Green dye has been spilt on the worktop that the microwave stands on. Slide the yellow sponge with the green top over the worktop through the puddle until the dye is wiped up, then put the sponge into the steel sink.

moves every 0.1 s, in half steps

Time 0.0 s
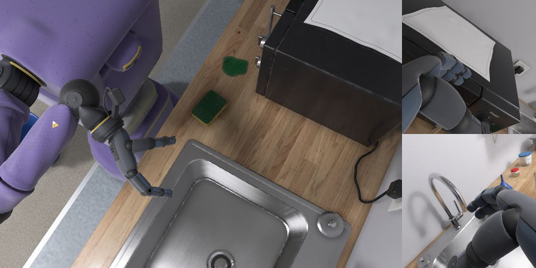C571 R472658286586551493489505401082t517489604i526592607m507592607e382661270 L532663401489539409403475501083t517511604i526408607m507408607e503703483

R498498502 L498498502
R501508508500496500500
R506524519500488502500
R512544529500478502500
R517558538498472502500
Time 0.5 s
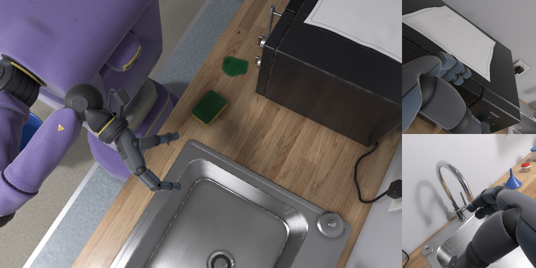C571 R475665291585552503501505400082t517489604i526592607m507592607e382664269 L532663401489539409403475501083t517511604i526408607m507408607e503703483

R518566544498468502500
R518570548498466504500e497532494
R514570549498466504500e495530494
R508570551498468502500e498534496
R504572552498468502500e498536496
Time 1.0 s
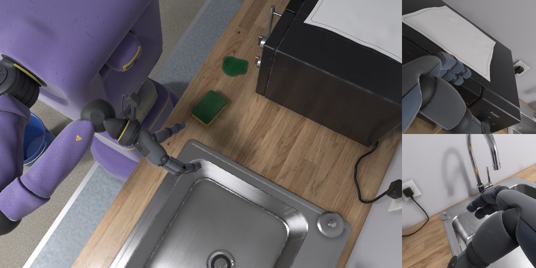C571 R479685305579555527531503405082t517489604i526592607m507592607e381673268 L532663401489539409403475501083t517511604i526408607m507408607e503703483

R500572554498468502500e496534496
R495572556498466502500
R491574557498466502500
R487574559498468502500
R485572559498470502500
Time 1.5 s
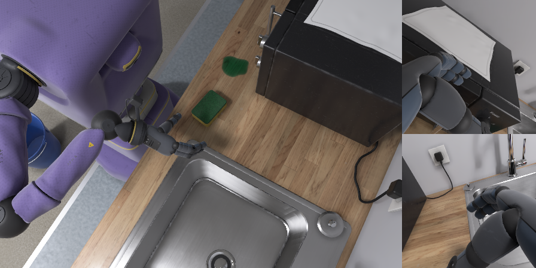C571 R477706321566557549559501419082t517489604i526592607m507592607e381684267 L532663401489539409403475501083t517511604i526408607m507408607e503703483

R483568559496470502500e506532502
R481568557496472500500e506530502
R482558549498476500500
R485542537500482502500
R490524523500488500500
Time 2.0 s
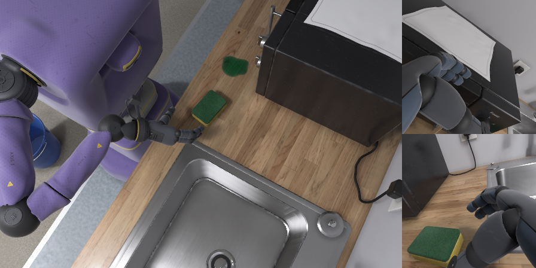C571 R473722334553559561575500434082t517489604i526592607m507592607e382692268 L532663401489539409403475501083t517511604i526408607m507408607e503703483

hold
hold
hold
hold
hold
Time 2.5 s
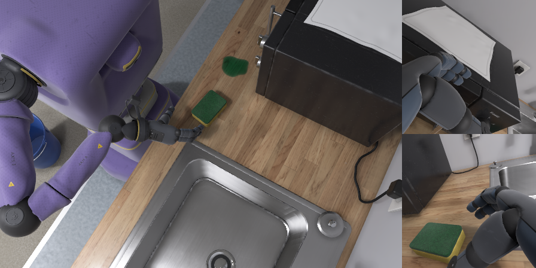C571 R473723335553559562576500435082t517489604i526592607m507592607e382693268 L532663401489539409403475501083t517511604i526408607m507408607e503703483

R498496500
hold
hold
R500498502
R515506513
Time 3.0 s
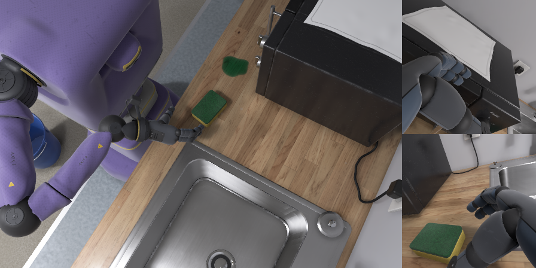C571 R474723335553559561576500435082t517489604i526592607m507592607e382693268 L532663401489539409403475501083t517511604i526408607m507408607e503703483

R532516525
R544524532 L498498500
R545526536e564524525
R539528537e558522525
R529528535
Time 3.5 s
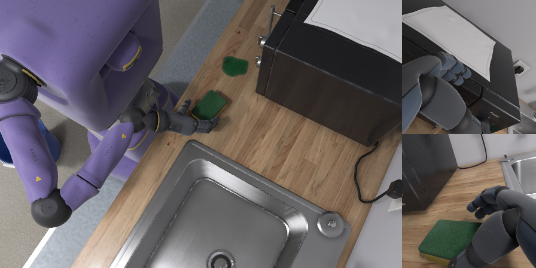C571 R485730344552559562576500435082t517489604i526592607m507592607e397699273 L532663401489539409403475501083t517511604i526408607m507408607e503703483

R524526530
R520522524
R511512515
hold
hold
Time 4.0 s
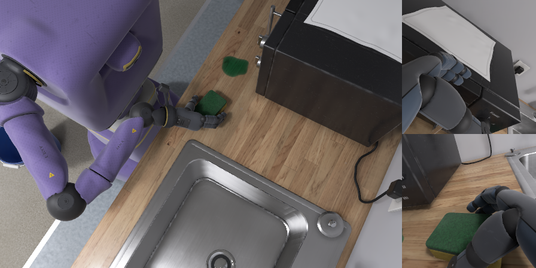C571 R489735348553559561576500435082t517489604i526592607m507592607e403704278 L532663401489539409403475501083t517511604i526408607m507408607e503703483

Rt500505501i500494500m500494500
Rt500511501i500488500m500488500
Ri500488500m500488500
Rt500513500i500488500m500488500
Rt500506500i500498500m500498500
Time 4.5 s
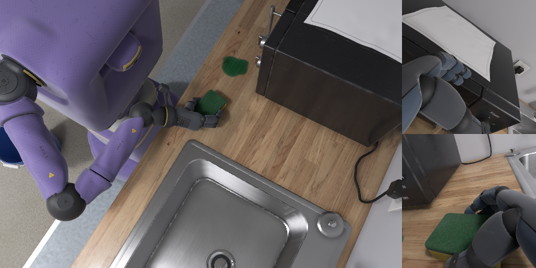C571 R489735348553559561576500435061t517502605i526578607m507578607e403704277 L532663401489539409403475501083t517511604i526408607m507408607e503703483

Rt500510501i500494500m500497500
Rt501522498i500484498m500491499
Rt502534495i500475496m500486499
Rt502533493i500475495m500486498
Ri500479495m500488498
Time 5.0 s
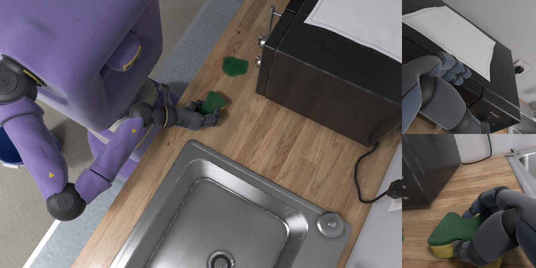C571 R489734348553559562576500435028t518523604i526566606m507566606e403704277 L532663401489539409403475501083t517511604i526408607m507408607e503703483

Rt500515496i500484497m500491499
Rt499506499i500490499m500494500
Rt499503499i500493499m500496500
R498500504t499501500i500495500m500497500
R506502527t499502500i500496500m500497500
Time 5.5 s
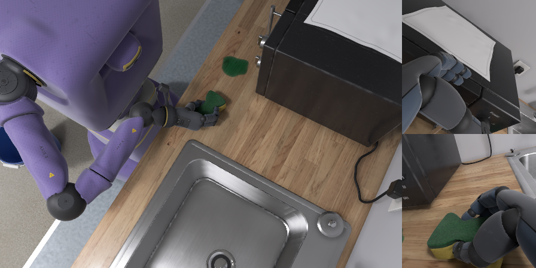C571 R489735349553559561576500435030t517518605i526564606m507564606e403704278 L532663401489539409403475501083t517511604i526408607m507408607e503703483

R514504551t499502500m500498500e546512532
R518502570i500496500e560514545
R521500582t500504500i500497500e568516556
R525500586t500504500e569518564
R525500588e564516570
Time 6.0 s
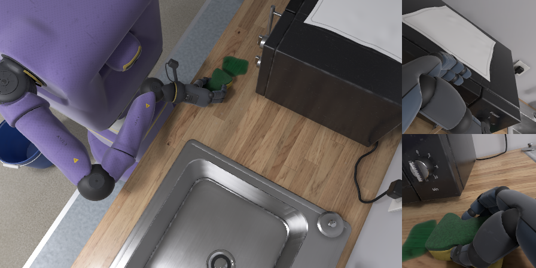C571 R496735369553559561576500435037t517513606i526566607m507566607e419708290 L532663401489539409403475501083t517511604i526408607m507408607e503703483

R525500586e558514571
R525500582m500497499e554512573
R528500577t500506499e546510570
R530498569e541506568
R540498553500502500500i500497499e533500559
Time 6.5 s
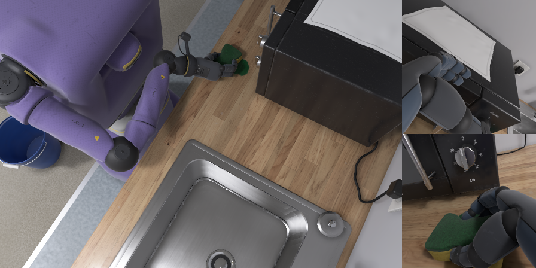C571 R504735390553559561576500435038t517512606i526566607m507566607e432711309 L532663401489539409403475500083t517511604i526408607m507408607e503703483

R551498534e526494548
R556498503e514490525
R550498474e504490500
R522498450e490494471
R489498437m500497500e476498450
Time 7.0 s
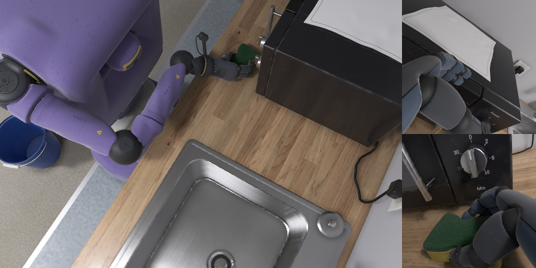C571 R515735385553559561575500434039t518511606i526566607m507566607e435709312 L532663401489539409403475501083t517511604i526408607m507408607e503703483

R467498435e467498441
R461496437500502500500e463498441
R457490434e461494439
R455480432e455486436
R456466430e451474434
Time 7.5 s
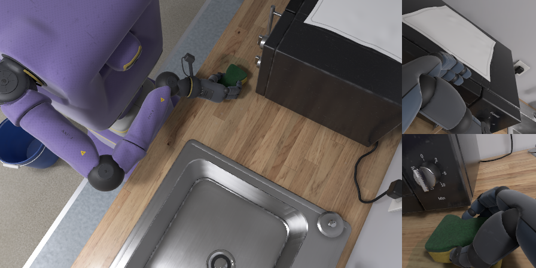C571 R505732367554559560575500433039t517512606i526567607m507567607e425707295 L532663401489539409403475501083t517511604i526408607m507408607e503703483

R456456428e447466433
R456456422e441466435
R460462422e437468441
R467470435e444474453
R474478452e456480468
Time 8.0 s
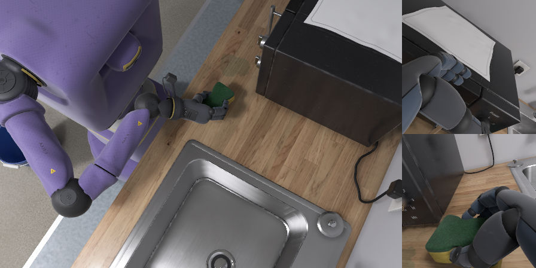C571 R495723348554559560575500434039t517512606i526566607m507567607e409698279 L532663401489539409403475501083t517511604i526408607m507408607e503703483

R484488475e475488484
hold
hold
hold
hold
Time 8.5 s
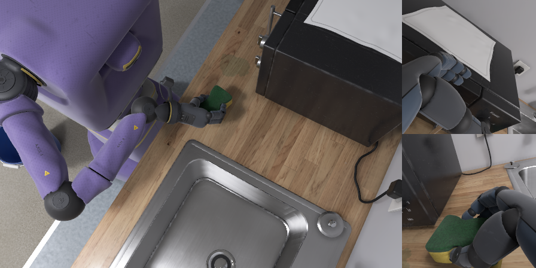C571 R494722346553559561575500434039t517512606i526566607m507567607e405697277 L532663401489539409403475501083t517511604i526408607m507408607e503703483

R498496474498500504500
R501492444493500509500
R501490418491500515500
R500490402490500519500e460442475
R501488394490498519500e460442479
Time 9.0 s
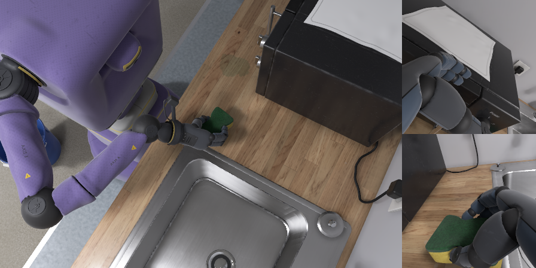C571 R494721326545569556575505434039t517512606i526566607m507567607e398688272 L532663401489539409403475501083t517511604i526408607m507408607e503703483

R501490392490498519500e469450487
R501492392488498521500
R501494394488498521500
R503496396488498519500
R503500396488498519500
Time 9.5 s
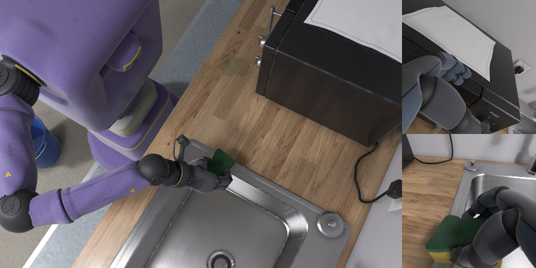C571 R495721296530582549574513434039t517512606i526566607m507567607e391677269 L532663401489539409403475501083t517511604i526408607m507408607e503703483

R502512398490496519500
R500532406490496519500e518504505
R500560426491498515500e523514508
R500582446493498509500
R499596466496498506500
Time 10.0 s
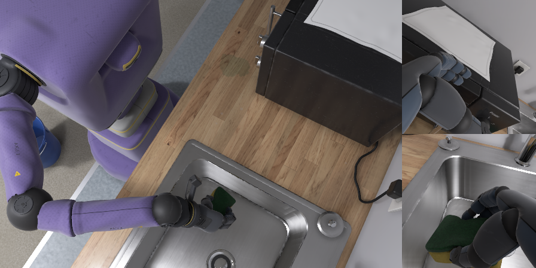C571 R495736275516588544574519435039t517512606i526566607m507567607e395680271 L532663401489539409403475501083t517511604i526408607m507408607e503702483

R498604480
R499602488498500502500
R499602488498500502500e527548514
R499594490498500502500e529544516
R499582492
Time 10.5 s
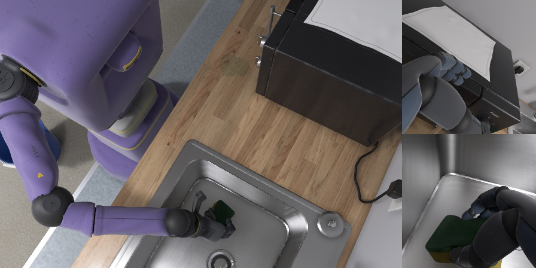C571 R495765271513589543574520435039t517512606i526566607m507567607e400694274 L532663401489539409403475500083t517511604i526408607m507408607e503703483

R498560496
R498542500
R498520502
hold
hold
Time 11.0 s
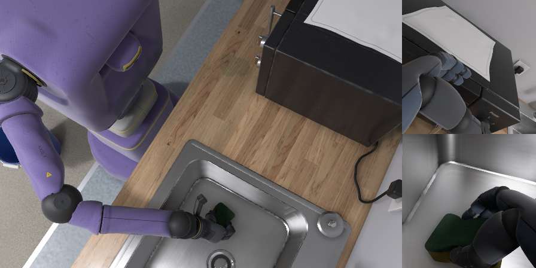C571 R495773270514589543573520435039t517512606i526566607m507566607e402700276 L532663401489539409403475501083t517511604i526408607m507408607e503703483

hold
hold
hold
hold
R498498504
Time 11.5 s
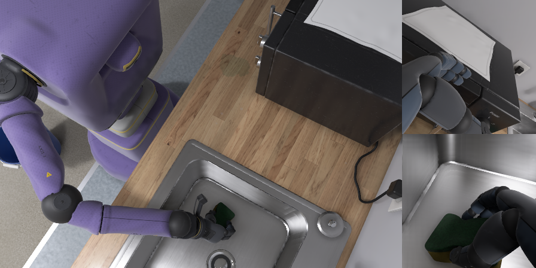C571 R495773271514589543573520435039t517512606i526566607m507566607e402700276 L532663401489539409403475501083t517511604i526408607m507408607e503703483

hold
hold
hold
Rt500505500i500499500m500499500
Rt500495502i500508501m500508501
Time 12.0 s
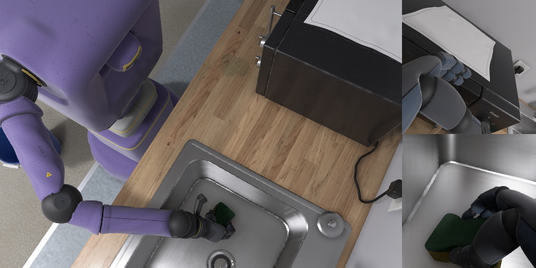C571 R495773271514589543573520435041t517511606i526567607m507567607e402700276 L532663401489539409403475501083t517511604i526408607m507408607e503703483

Rt500484500i500518500m500519500
Rt500482499i500520499m500520499
Rt500485497i500517498m500517498
Rt500492498i500508499m500508499
Ri500502500
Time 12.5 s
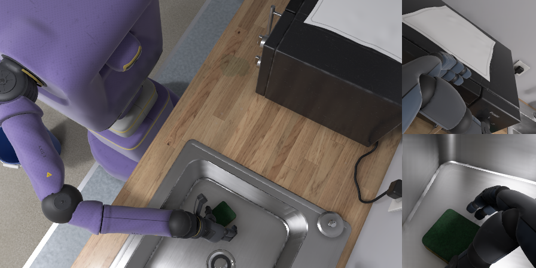C571 R495773271514589543573520435082t517491605i526590606m507590606e402700276 L532663401489539409403475501083t517511604i526408607m507408607e503703483

Rt500501500m500499500
R498484502t500498499i500502500m500502500
R496462502500500498500
R496436500502502496500
R496416500504502494500e483460485
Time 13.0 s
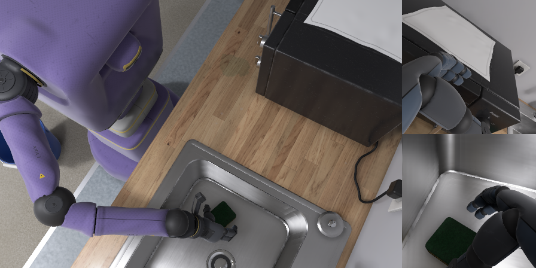C571 R495763271516589544573519435082t517489604i526592606m507592606e400696274 L532663401489539409403475501083t517511604i526408607m507408607e503703483

R498404502504502494500
R496400502504500494500
R496400500504500494500
R498398500505502492500
R494400503507502491500e479464492
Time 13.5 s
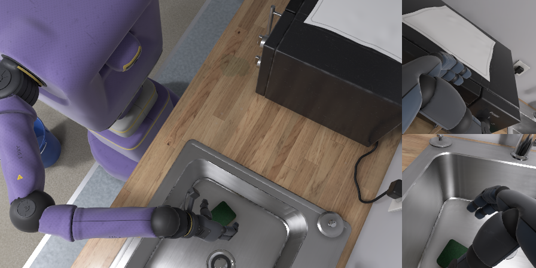C571 R495736271522585547573517434082t517489604i526592606m507592606e393685270 L532663401489539409403475501083t517511604i526408607m507408607e503703483

R483404507511502489500e473468490
R471410514513502485500e453478488
R458426521516504479500e435488487
R450442526518504473500
R448460528520504474500
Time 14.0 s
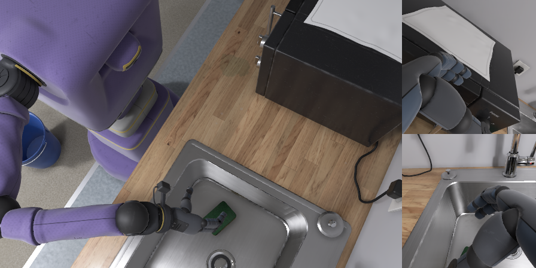C571 R485716276539572557574512434082t517489604i526592606m507592606e377680267 L532663401489539409403475501083t517511604i526408607m507408607e503703483

R454472524518502477500
R464480519513502483500
R477486512509502489500
hold
hold
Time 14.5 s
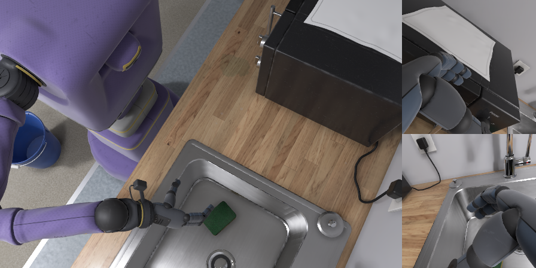C571 R479712279548562563574510434082t517489604i526592606m507592606e365682266 L532663401489539409403475501083t517511604i526408607m507408607e503703483

hold
hold
hold
hold
hold
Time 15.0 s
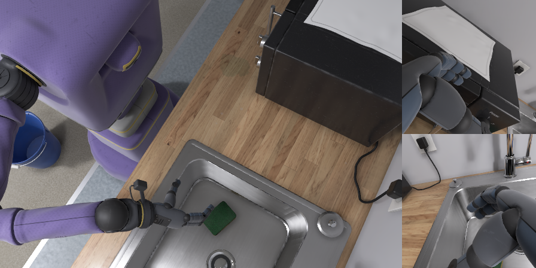C571 R479712279548562563574510434082t517489604i526592606m507592606e365682266 L532663401489539409403475501083t517511604i526408607m507408607e503703483

hold
hold
hold
hold
hold
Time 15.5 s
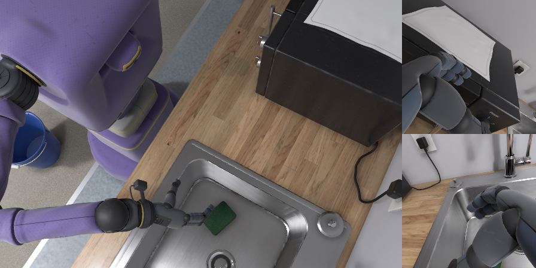C571 R479712279548562563574510434082t517489604i526592606m507592606e366682266 L532663401489539409403475501083t517511604i526408607m507408607e503703483

hold
hold
hold
hold
hold
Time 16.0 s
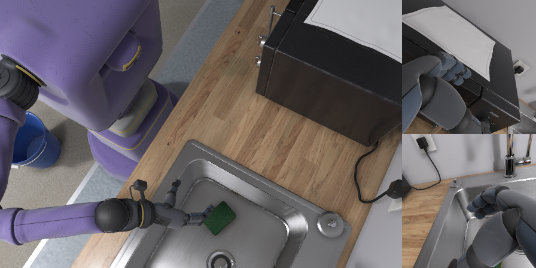C571 R479712279548562563574510434082t517489604i526592606m507592606e366682266 L532663401489539409403475501083t517511604i526408607m507408607e503703483

hold
hold
hold
hold
hold
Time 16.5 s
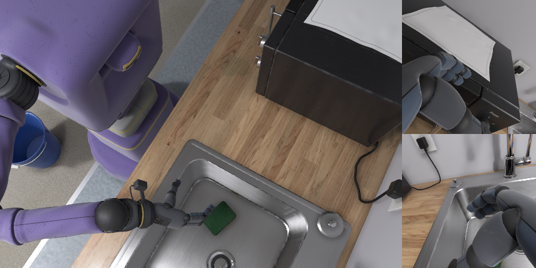C571 R479712279548562563574510434082t517489604i526592606m507592606e366682266 L532663401489539409403475501083t517511604i526408607m507408607e503703483

done
